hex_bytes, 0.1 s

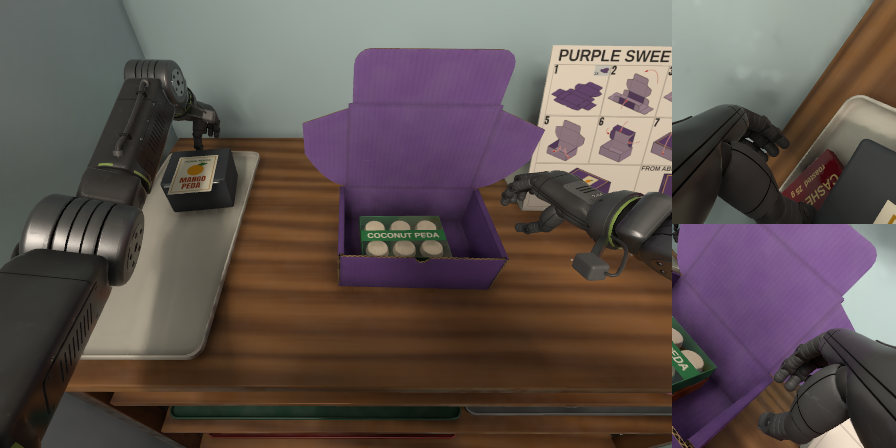R 268 331 340, -15 88 44, -28 -47 84, 30, tips 12 18 105, 18 60 105, 3 61 105, -11 61 102, -23 63 91. L -287 383 623, -15 99 6, -17 3 -99, 56, tips 12 -5 105, 18 -74 105, 3 -74 105, -10 -74 102, -23 -76 91. Base. Camera 1292, 0 72 69, 100 0 0

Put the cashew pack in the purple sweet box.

800800800800800800A0E80080080080080080080080080080080080080080080080A80B8418008008004B9800800800800800800800800800800800800800800800800800800
